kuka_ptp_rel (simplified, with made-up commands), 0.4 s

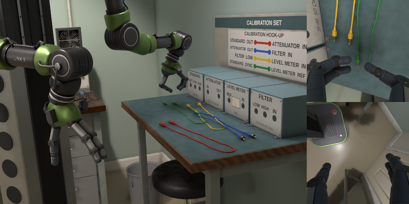R joints 5 -35 120 0 -112 0, 216 -232 928, 22 -2 -97, 97 -9 23, 126, tips 0 -75 146, 12 74 147, -12 74 147. L joints 68 4 85 -18 -113 -27, 198 599 914, 8 21 -98, -73 -65 -20, 26, tips 0 22 129, 12 -21 130, -12 -21 130. Torso joints 816. Base. Camera 707 -903 1257, -37 90 -24, 93 37 -5

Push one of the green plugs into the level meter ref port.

R: PTP_REL {A1 0.16, A2 -0.01, A3 -0.01, A4 -0.06, A5 0.02, A6 -0.17}
L: PTP_REL {A1 0.98, A2 7.02, A3 -12.65, A4 -1.18, A5 0.14, A6 0.25}
L: GRIP(26.2)
